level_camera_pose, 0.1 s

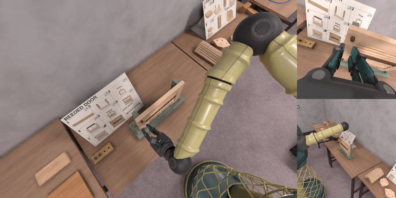R -24 717 125, -54 58 60, 74 0 67, 21. Base. Camera 952, -3 92 39, 100 3 0
R494679281446558560574500567021 B500500500

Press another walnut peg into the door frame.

R490683274446559560575500567018
